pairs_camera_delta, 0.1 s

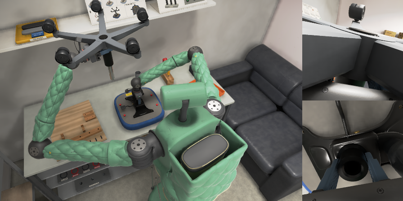R -111 1 1817, 3 67 74, -38 -68 63, 50. L -221 -287 1106, 87 -42 27, 49 63 -60, 49. Base. Camera 2251, -3 -67 -74

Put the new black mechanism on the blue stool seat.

R: position x=-1 y=-6 z=-5 rotation rx=+0.9 ry=-0.5 rz=+0.4 grip=-10 | L: position x=+0 y=-4 z=-4 rotation rx=+0.2 ry=-0.1 rz=+0.0 grip=-10 | base forward=+0 left=+0 turn_left=+0.0
